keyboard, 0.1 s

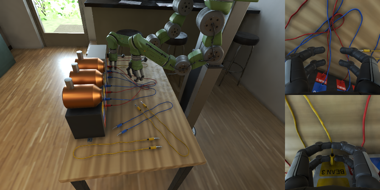R -205 651 1055, -6 100 -1, 13 0 -99, 0, tips 19 -7 129, 18 3 129, -18 11 129, -18 -12 128. L -14 569 811, 0 100 -1, 60 0 -80, 34, tips 18 25 131, 18 -25 131, -18 -25 130, -18 25 131. Base. Camera 672, 4 66 75, 100 -6 0

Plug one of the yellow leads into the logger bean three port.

R> a1 f1 L> a1 x1 B 0 0 0.1
